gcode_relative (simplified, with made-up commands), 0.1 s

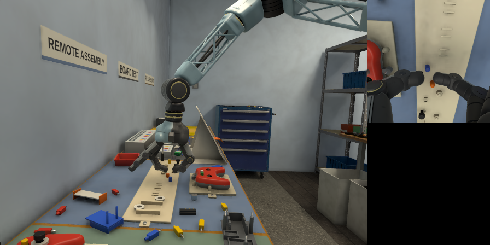R 607 -438 841, 4 -2 -100, 95 -30 4, 14, tips 0 -20 157, 30 125 157, 0 18 160, -30 124 157. Camera 775 347 1103, -26 -96 -11, -97 26 3

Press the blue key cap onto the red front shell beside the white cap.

G91 G1 X-0.4 Y1.1 Z-4.2 A0.0 B0.0 C0.0 S14.3
